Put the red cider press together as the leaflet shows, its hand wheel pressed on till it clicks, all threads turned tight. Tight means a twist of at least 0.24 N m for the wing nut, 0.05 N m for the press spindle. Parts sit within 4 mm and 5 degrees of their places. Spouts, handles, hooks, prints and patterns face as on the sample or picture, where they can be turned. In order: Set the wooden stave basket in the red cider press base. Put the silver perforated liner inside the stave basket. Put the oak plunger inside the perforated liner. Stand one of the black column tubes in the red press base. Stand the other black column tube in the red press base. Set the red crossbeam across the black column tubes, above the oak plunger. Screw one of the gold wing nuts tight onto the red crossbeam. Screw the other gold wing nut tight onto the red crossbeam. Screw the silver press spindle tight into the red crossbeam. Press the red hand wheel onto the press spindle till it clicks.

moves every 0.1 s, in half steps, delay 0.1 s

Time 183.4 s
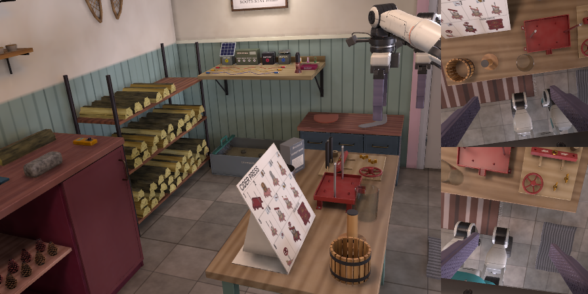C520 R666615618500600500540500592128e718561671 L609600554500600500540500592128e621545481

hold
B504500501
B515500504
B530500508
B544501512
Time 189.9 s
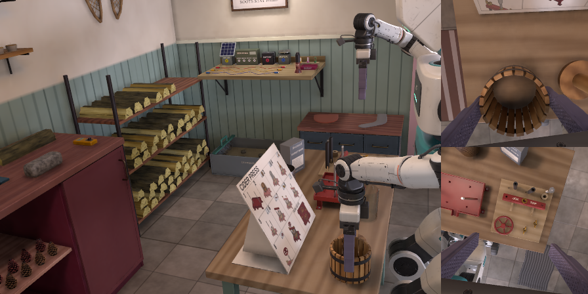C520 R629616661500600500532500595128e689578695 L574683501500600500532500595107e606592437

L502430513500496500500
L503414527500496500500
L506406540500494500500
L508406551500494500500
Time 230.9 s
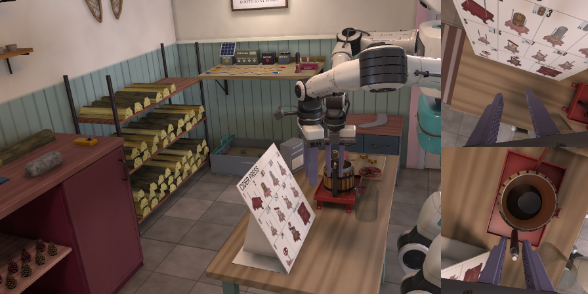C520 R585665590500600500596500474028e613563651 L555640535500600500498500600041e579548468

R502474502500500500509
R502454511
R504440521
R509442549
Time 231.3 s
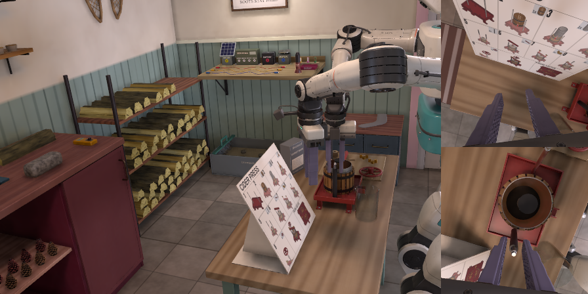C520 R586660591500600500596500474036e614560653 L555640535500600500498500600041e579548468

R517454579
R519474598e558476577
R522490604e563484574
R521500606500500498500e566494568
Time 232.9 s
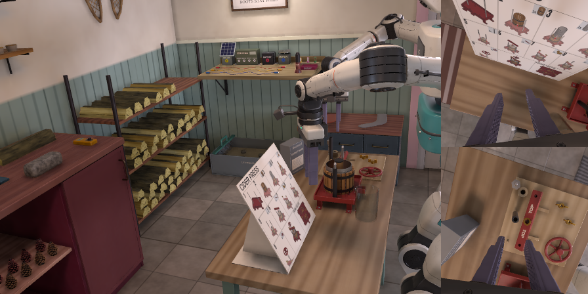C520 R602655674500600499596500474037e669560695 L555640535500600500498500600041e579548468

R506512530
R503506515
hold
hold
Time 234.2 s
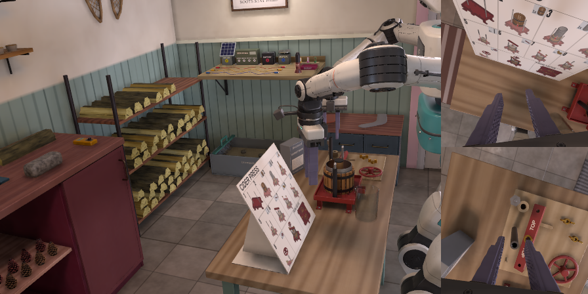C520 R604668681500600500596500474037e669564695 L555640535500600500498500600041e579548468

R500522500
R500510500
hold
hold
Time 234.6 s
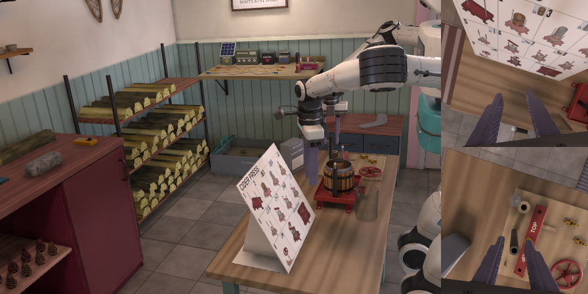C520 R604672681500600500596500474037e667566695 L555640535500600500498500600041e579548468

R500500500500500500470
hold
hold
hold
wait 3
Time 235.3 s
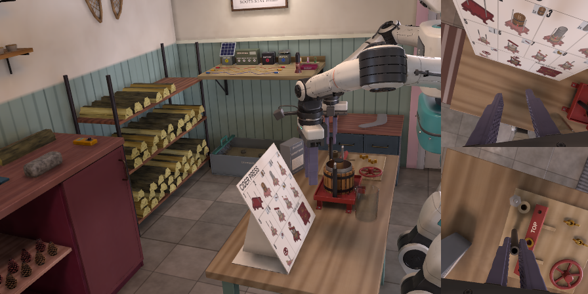C520 R604672681500600500596500474015e667566695 L555640535500600500498500600041e579548468

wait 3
R500490500
R500478498
R497456493
R498436487
R498424469
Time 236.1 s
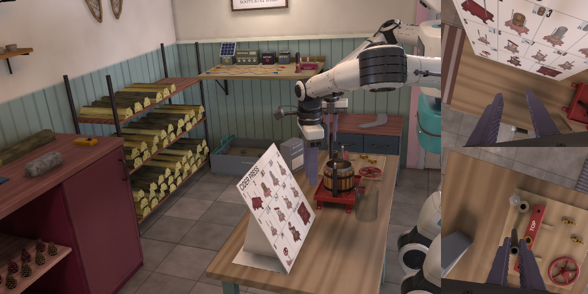C520 R604669681500600500596500474015e669565695 L555640535500600500498500600041e579548468

R498422449
R496428430
R494436419
R495442415e471474492
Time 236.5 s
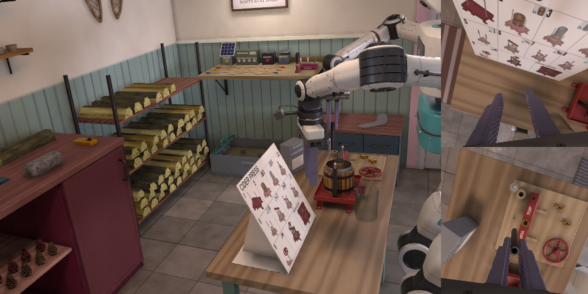C520 R603652673500600500596500474015e670560695 L555640535500600500498500600041e579548468

R497444414e466470489
R497444414e462470486
R495444413e455468481
R495446411e451466478
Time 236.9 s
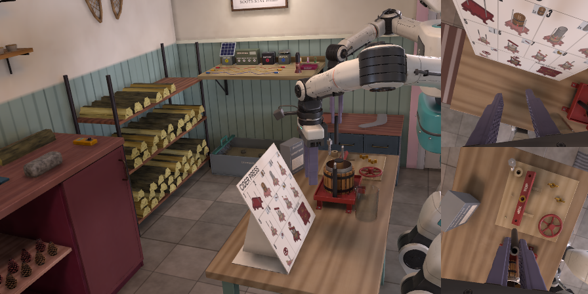C520 R602638652500600500596500474015e663554693 L555640535500600500498500600041e579548468

R495450413e448466473
R498464420
R497478432
R497492453
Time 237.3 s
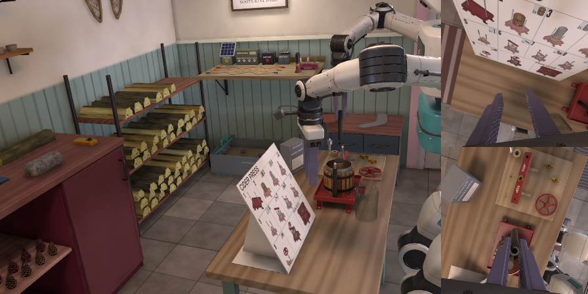C520 R602628633500600501596500474015e652547687 L555640535500600500498500600041e579548468

R498498471
R499500485
hold
hold
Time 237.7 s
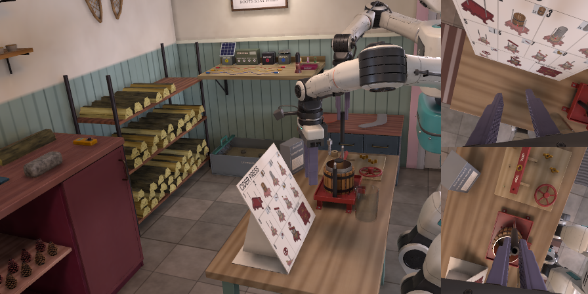C520 R601627626500600500596500474015e647546684 L555640535500600500498500600041e579548468

hold
R500506500
R502514500
R502516500
R500516500
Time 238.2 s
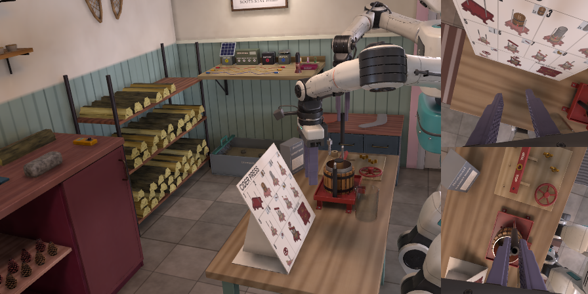C520 R601629626500600500596500474015e646546684 L555640535500600500498500600041e579548468

R500516500
R500516500
R500514500
R500510500
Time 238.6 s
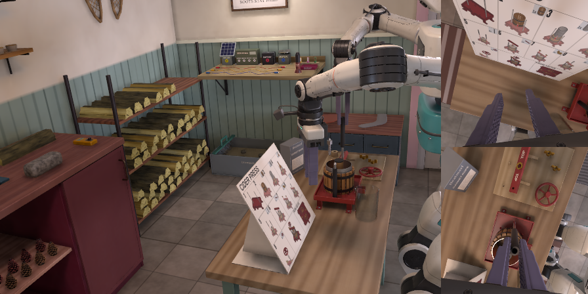C520 R601632626500600500596500474015e646548684 L555640535500600500498500600041e579548468

R500506500
hold
hold
hold
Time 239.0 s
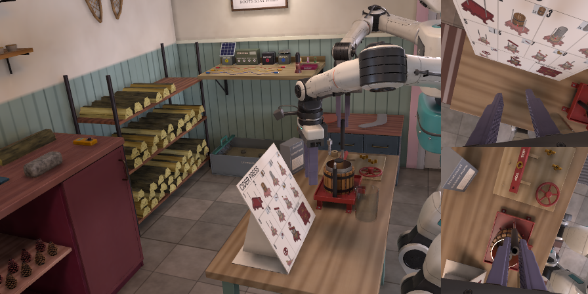C520 R601634626500600500596500474015e645549684 L555640535500600500498500600041e579548468

R500508500
R500520500
R500538502e491512496
R500554502e490516498
R500564500
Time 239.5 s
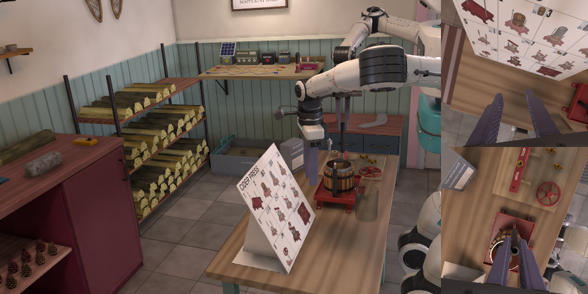C520 R601639626500600500596500474015e644551684 L555640535500600500498500600041e579548468

R500568500
R500568500
R500566500
R502556500
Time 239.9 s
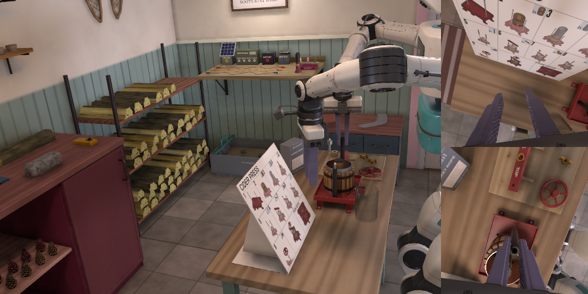C520 R601652626501600500596500474015e641558683 L555640535500600500498500600041e579548468

R502544500
R500532500
R500520500
R500508500
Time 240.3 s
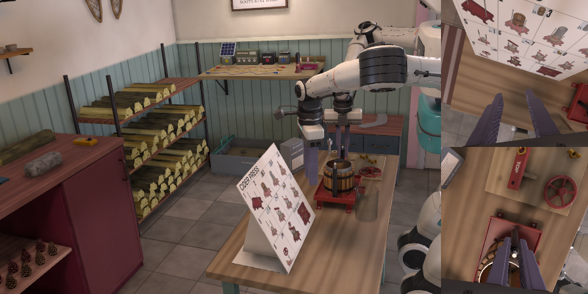C520 R601664626500600500596500474015e639563682 L555640535500600500498500600041e579548468

hold
hold
R500502500500500500513
hold
hold
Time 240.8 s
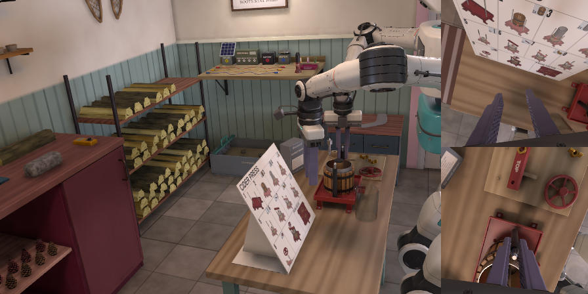C520 R601665626500600500596500474015e639564682 L555640535500600500498500600041e579548468

hold
hold
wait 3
R500488500
R500474500
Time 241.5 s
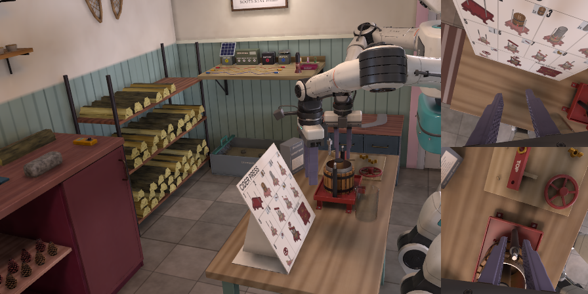C520 R601665626500600500596500474028e639564682 L555640535500600500498500600041e579548468

R501450504e513468507
R504436513500500500522e522460511
R509456547500504500500
R519490579500508498500
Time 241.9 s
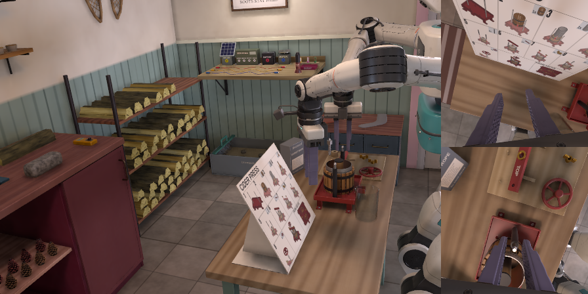C520 R601657627500600500596500474028e642558684 L555640535500600500498500600041e579548468

R522524594500508498500
R522546594500508500500
R522558594500508500500
R522558594502506500500
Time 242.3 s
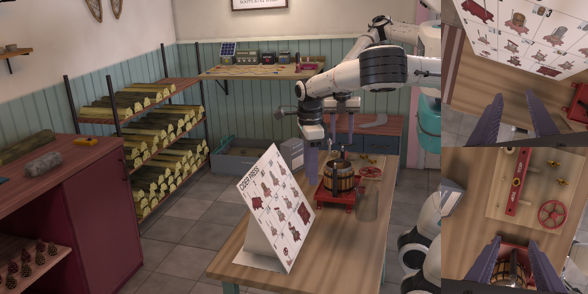C520 R606658646500600500595500468050e657561691 L555640535500600500498500600041e579548468

R522558592502506500500
R521558590500508500500
R519556579500508500500
R516550564502506500500
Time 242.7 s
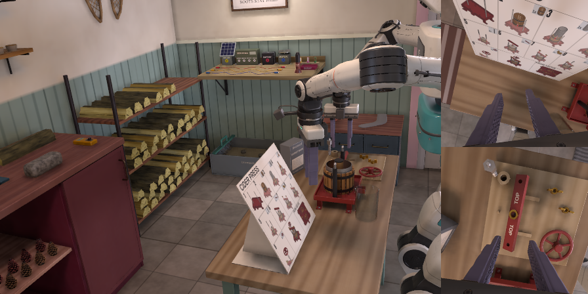C520 R610671666500600499593499463050e668566695 L555640535500600500498500600041e579548468

R510536543
R505522526502502500500
R502510513
hold
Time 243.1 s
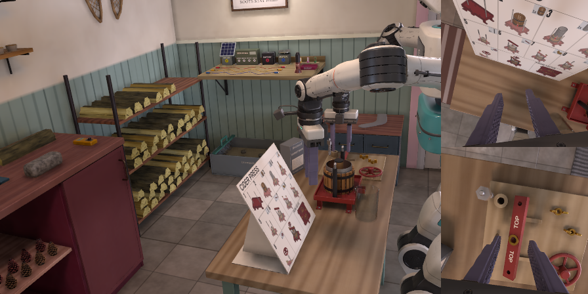C520 R613679676500600500592500461050e671569695 L555640535500600500498500600041e579548468

hold
hold
hold
R498502500497500493485
R498506500495500487500
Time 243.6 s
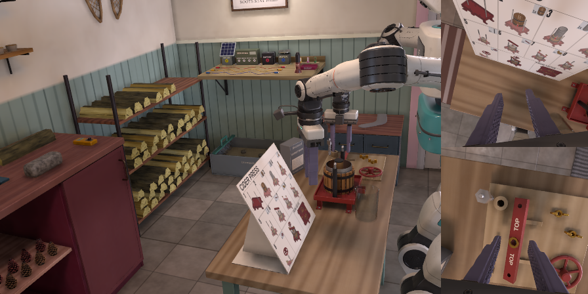C520 R613680677500600500592500460050e671569695 L555640535500600500498500600041e579548468

R496510501490500480500
R496512501487500473500
R496512501488500471500
R496510501488500469500
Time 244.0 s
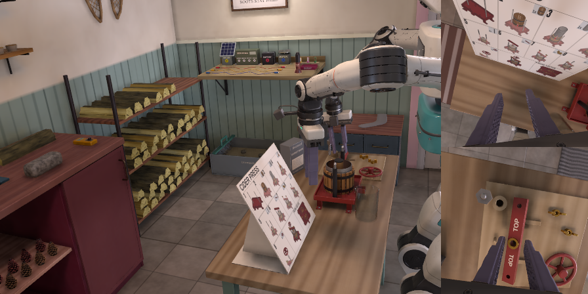C520 R612682677512599495591487460035e662571693 L555640535500600500498500600041e579548468

R496510501486500469500
R496510501486502471500
R498512500491502476500
R500514498493500482500
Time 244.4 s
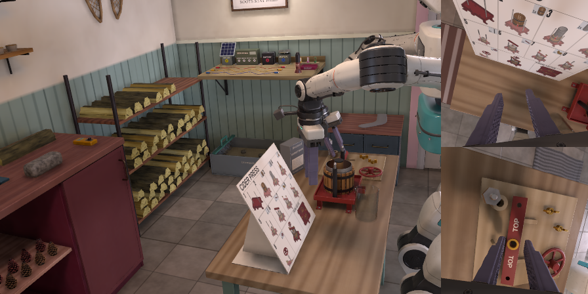C520 R611684677537591483584459463035e647578686 L555640535500600500498500600041e579548468

R507520497
R511524498
R511522498500500500500
R509516498
